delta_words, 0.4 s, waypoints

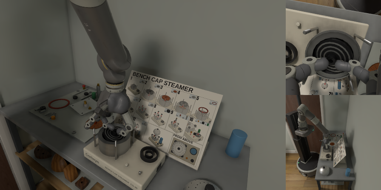R -77 427 523, 0 100 0, -90 0 44, 12, tips 0 -22 159, 30 108 171, 0 13 156, -30 108 171. Base. Camera 1342, 3 45 89, 100 -7 0

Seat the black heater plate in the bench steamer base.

R down 10 tipaway 0 close 12t500520485i500500500m500479489r500500500 B500500500
